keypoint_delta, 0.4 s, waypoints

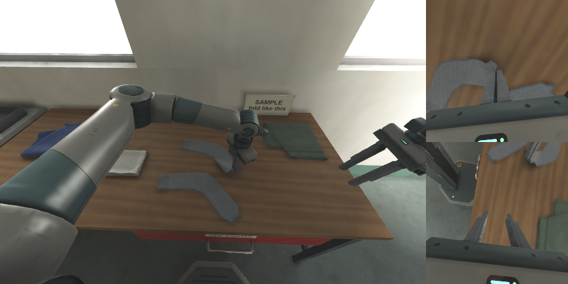R 426 428 270, -42 91 1, 4 0 100, 46. L 99 582 405, -3 100 6, 45 7 -89, 3. Base. Head 2 46. Camera 1448, 0 72 69, 100 0 0

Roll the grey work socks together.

R500500500 L496490506498500504502500496 B501500500 E501500
